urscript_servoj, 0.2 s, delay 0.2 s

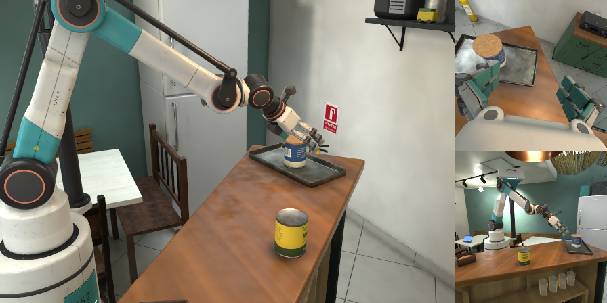R joints -36 23 125 17 47 157, 609 491 156, 43 57 -70, 80 -61 -1, 120. Torso joints 351. Camera 786 -704 594, -31 88 -37, 94 33 0
servoj([-0.6325, 0.4026, 2.1738, 0.2945, 0.8135, 2.7397])
rq_move(0)
set_torso([0.351])

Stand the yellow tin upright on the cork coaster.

servoj([-0.4958, 0.3452, 2.2115, 0.3065, 0.8150, 2.7171])
